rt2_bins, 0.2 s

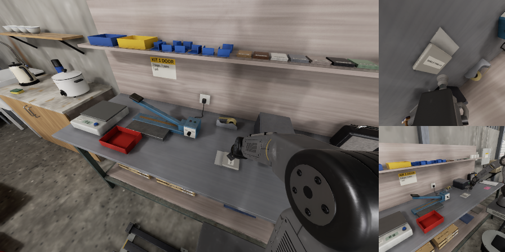R 484 123 85, 46 14 -88, 46 81 36, 40. Base. Camera 19 182 643, 71 27 -66, 35 -94 0

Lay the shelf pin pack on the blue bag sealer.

0 129 127 126 128 128 126 0 128 128 128
